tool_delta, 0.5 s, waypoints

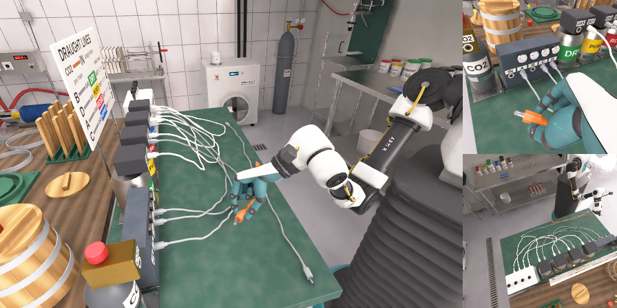R 22 428 385, -26 85 -45, -86 0 50, 5, tips 16 32 124, 16 60 125, 7 45 62, -10 43 55, -23 42 50. Base. Camera 1444, 0 56 83, 100 1 0

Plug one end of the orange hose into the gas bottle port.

R500501501500500500495t502514496i502486495m500500500r500499500l500500500 B583534500
